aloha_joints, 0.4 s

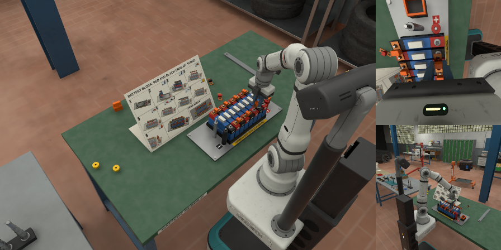R joints 36 1 132 0 47 56, 336 -200 145, 0 0 -100, -100 5 0, 19. Torso joints 462. Base. Camera -140 691 1117, 47 -44 -76, -69 -72 -1
[0.630, 0.014, 2.302, 0.004, 0.826, 0.985, 0.18, 0.462, 0.000, 0.000, 0.000]

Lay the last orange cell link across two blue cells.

[0.632, 0.022, 2.308, 0.004, 0.811, 0.992, 0.09, 0.462, 0.000, 0.000, 0.000]
